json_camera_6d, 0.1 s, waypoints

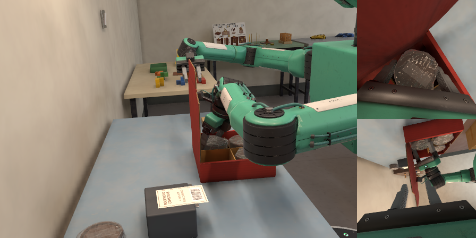R 54 -152 1219, 8 69 -72, 100 -8 3, 40. L 108 79 1107, -24 81 54, 64 -29 71, 89. Base. Camera 492, -6 -94 -32
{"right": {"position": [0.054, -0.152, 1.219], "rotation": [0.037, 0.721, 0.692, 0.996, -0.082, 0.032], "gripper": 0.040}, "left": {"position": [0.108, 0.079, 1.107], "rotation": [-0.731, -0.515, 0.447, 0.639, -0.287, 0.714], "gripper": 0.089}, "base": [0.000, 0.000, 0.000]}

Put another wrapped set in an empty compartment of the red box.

{"right": {"position": [0.054, -0.152, 1.220], "rotation": [0.032, 0.721, 0.693, 0.996, -0.079, 0.035], "gripper": 0.040}, "left": {"position": [0.109, 0.083, 1.109], "rotation": [-0.731, -0.515, 0.447, 0.639, -0.287, 0.714], "gripper": 0.099}, "base": [0.000, 0.000, -0.001]}
